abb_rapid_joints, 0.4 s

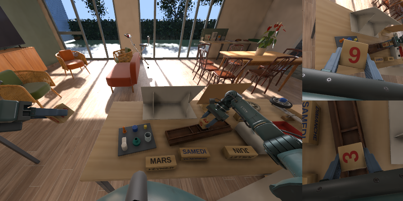R joints 45 45 -29 54 -97 100 -103, 501 -387 87, -8 53 -84, 99 13 -1, 47. L joints -10 69 34 133 -83 70 26, 390 278 340, 56 -55 -62, -33 -84 44, 47. Torso joints 423. Base. Camera 116 -9 584, 79 -8 -61, -10 -99 0
T_ROB_R: MoveAbsJ [45.0,45.0,-28.6,54.2,-97.4,99.5,-102.6], vmax, fine, tool0;
T_ROB_R: g_MoveTo 47.3;
T_ROB_L: MoveAbsJ [-9.5,68.9,33.6,133.0,-82.6,69.7,25.5], vmax, fine, tool0;
T_ROB_L: g_MoveTo 47.3;
Set_torso [422.6];
Set_base [0.0,0.0,0.0];

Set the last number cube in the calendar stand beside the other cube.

T_ROB_R: MoveAbsJ [44.0,44.4,-29.6,53.8,-98.7,97.1,-103.4], vmax, fine, tool0;
T_ROB_R: g_MoveTo 37.4;
T_ROB_L: MoveAbsJ [-9.5,68.9,33.7,133.0,-82.6,69.8,25.5], vmax, fine, tool0;
T_ROB_L: g_MoveTo 37.6;
Set_base [-0.1,0.1,0.0];
